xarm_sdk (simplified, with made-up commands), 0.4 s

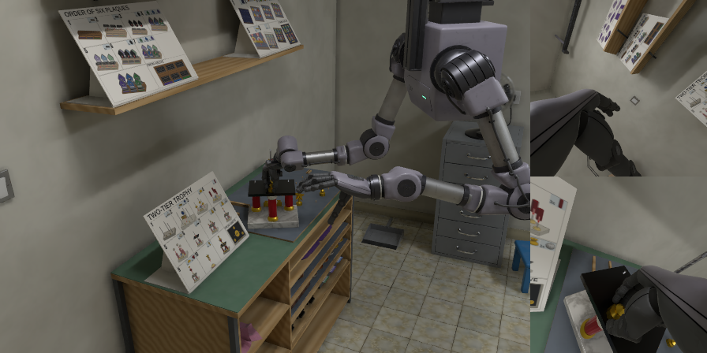R 515 -392 181, 0 1 -100, 49 -87 -1, 27, tips 15 25 125, 22 68 125, 5 68 126, -11 40 66, -27 37 59. L 421 286 427, 76 4 -65, -65 20 -73, 96, tips 15 12 123, 26 -105 124, 5 -106 125, -16 -106 122, -40 -102 103. Base. Camera 565 1411 975, -1 -92 -38, -100 3 -4
right.set_servo_cartesian([515.2, -391.7, 180.9, -179.7, -0.4, 29.1])
right.set_gripper_position(242)
right.move_thumb(15.2, 25.4, 124.6)
right.move_index(22.3, 67.5, 125.0)
right.move_middle(5.0, 67.8, 125.8)
right.move_ring(-11.3, 39.8, 66.1)
right.move_little(-27.0, 37.5, 59.2)
left.set_servo_cartesian([420.6, 285.7, 426.9, -131.7, 10.3, -96.0])
left.set_gripper_position(850)
left.move_thumb(15.0, 12.0, 123.1)
left.move_index(25.9, -105.4, 124.4)
left.move_middle(5.0, -106.2, 125.3)
left.move_ring(-16.1, -106.4, 121.7)
left.move_little(-39.7, -102.0, 103.2)
base.move(0.0, 0.0, 0.0)

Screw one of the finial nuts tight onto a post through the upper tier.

right.set_servo_cartesian([515.2, -391.5, 181.1, -179.7, -0.4, 29.1])
right.set_gripper_position(61)
right.move_thumb(15.2, 31.4, 124.6)
right.move_index(22.3, 62.4, 125.3)
right.move_middle(5.0, 61.8, 125.8)
right.move_ring(-11.5, 39.8, 65.4)
right.move_little(-27.2, 37.2, 59.1)
left.set_servo_cartesian([420.4, 285.7, 426.9, -131.7, 10.3, -96.0])
